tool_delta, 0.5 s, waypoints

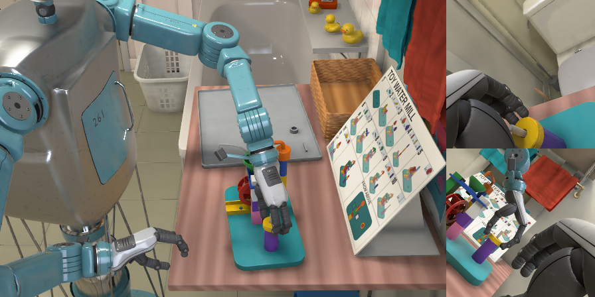R -138 832 756, 64 74 19, 71 -67 21, 36, tips 15 21 125, 21 72 125, 5 73 126. L 75 830 852, 0 100 1, -42 -1 91, 45, tips 16 -17 125, 22 -77 125, 4 -76 126. Base. Camera 930, -2 59 81, 100 4 0

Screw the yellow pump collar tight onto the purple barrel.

R500500500500500500499t500500500i500501500m500500500 L497497500500501389501t500501500i500500500m500500500 B500500500
